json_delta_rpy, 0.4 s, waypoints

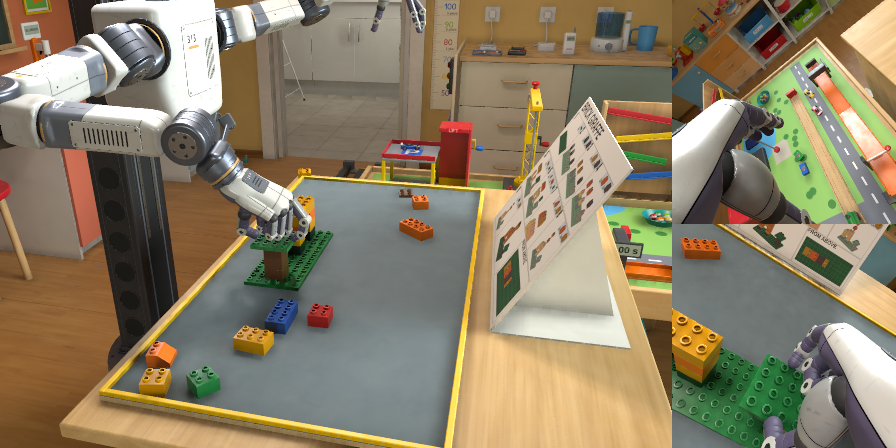R 470 -470 82, -1 21 -98, 100 5 0, 36, tips 15 12 111, 15 81 112, 6 45 64, -10 43 57, -22 42 52. L 538 302 337, 0 0 -100, -100 0 0, 96, tips 15 12 123, 21 -106 124, 4 -106 125, -13 -107 122, -28 -104 102. Camera 808 -1339 517, -24 88 -40, 97 25 -1

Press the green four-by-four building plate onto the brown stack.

{"right": {"position": {"x": -3.3, "y": 0.6, "z": -20.0}, "rotation": {"roll": 0.0, "pitch": 0.1, "yaw": -0.1}, "grip": 0.22, "thumb": {"thumb_x": 0.1, "thumb_y": 12.4, "thumb_z": -2.0}, "index": {"index_x": 1.3, "index_y": -11.6, "index_z": -2.6}, "middle": {"middle_x": 0.0, "middle_y": 0.0, "middle_z": -0.1}, "ring": {"ring_x": -0.8, "ring_y": -0.1, "ring_z": 0.6}, "little": {"little_x": 0.3, "little_y": 0.0, "little_z": 0.1}}, "left": {"position": {"x": 0.1, "y": 0.0, "z": -0.3}}}
